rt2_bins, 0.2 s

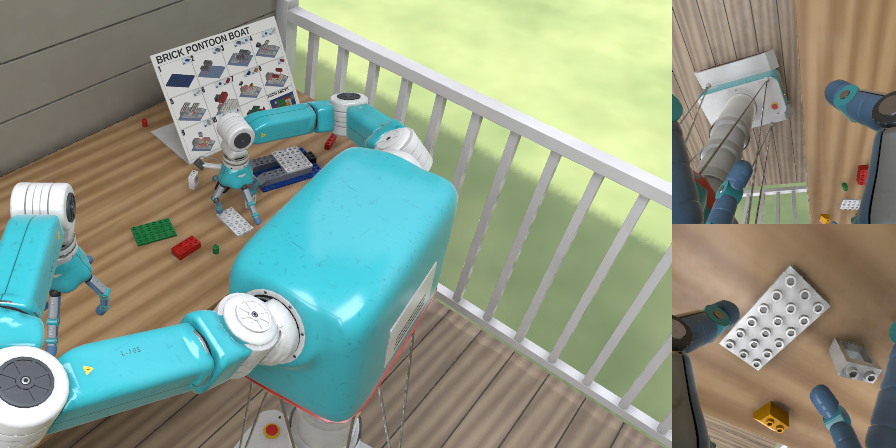R 431 -238 60, 0 0 -100, -34 -94 0, 69, tips 0 -46 123, 95 0 110, 0 36 117, -94 0 111. L 330 331 301, 1 0 -100, 87 49 0, 73, tips 0 43 123, 94 0 111, 0 -43 123, -93 0 111. Base. Camera -288 726 1134, 30 -66 -68, -86 -50 10

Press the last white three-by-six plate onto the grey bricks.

0 129 128 124 127 129 130 136 128 132 124 128 128 128 128 128 128 128 128 128 128 128 128 128 128 128 108 128 128 128 128 128 128 128 128 128 128 128 128 128 128 128
